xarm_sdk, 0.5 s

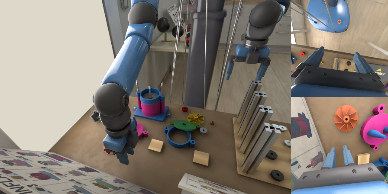R 616 -162 38, 0 0 -100, -100 1 0, 25. L 213 171 133, 0 0 -100, 0 100 0, 94. Base. Camera 830 22 462, -73 -33 -60, -36 93 -8
right.set_servo_cartesian([615.8, -161.7, 37.9, -179.9, -0.1, -90.5])
right.set_gripper_position(227)
left.set_servo_cartesian([213.0, 171.1, 133.4, 180.0, 0.0, -180.0])
left.set_gripper_position(850)
base.move(0.0, 0.0, 0.0)

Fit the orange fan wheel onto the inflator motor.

right.set_servo_cartesian([590.0, -219.6, 42.5, -179.9, -0.1, -90.5])
left.set_servo_cartesian([212.5, 170.7, 133.0, 180.0, 0.0, -180.0])
base.move(0.1, 0.1, 0.0)
